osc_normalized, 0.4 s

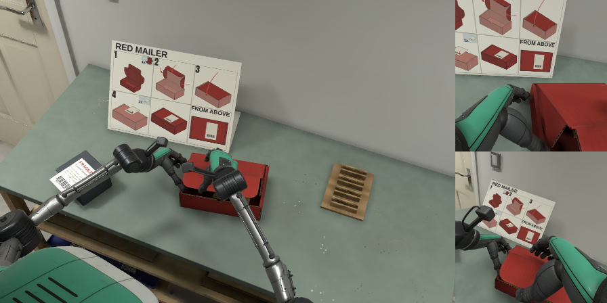R 614 21 188, 7 40 -91, 97 18 15, 78, tips 15 0 124, 21 93 125, 4 94 125, -12 94 122, -27 91 108. L 667 121 67, 7 -66 -75, -91 -36 23, 96, tips 17 14 122, 22 -97 126, 4 -106 126, -12 -107 122, -28 -104 102. Base. Camera -111 -311 1280, 59 22 -78, 38 -93 3

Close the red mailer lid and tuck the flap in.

[0.132, -0.004, -0.081, 0.020, 0.282, 0.021, -0.62, 0.000, 0.000, 0.000, 0.000, 0.000, 0.000, 0.000, 0.000, 0.000, 0.000, 0.000, 0.000, 0.000, 0.000, 0.000, -0.001, -0.003, -0.009, 0.000, 0.000, 0.000, -1.00, -0.007, -0.005, 0.002, -0.006, 0.009, 0.002, 0.000, 0.000, 0.000, 0.000, 0.000, 0.000, 0.000, 0.000, 0.000, 0.000, 0.000, 0.000]
